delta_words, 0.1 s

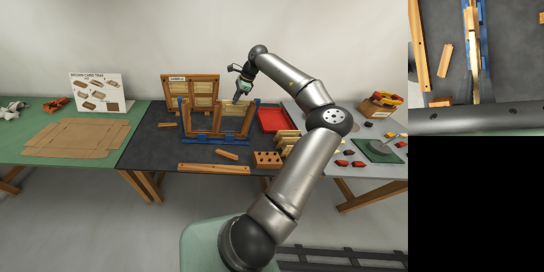R 159 397 621, -27 96 1, 5 0 100, 8. Base. Head -9 47. Camera 705, 0 73 68, 100 0 0

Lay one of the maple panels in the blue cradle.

R down 41 close 8 B500500500
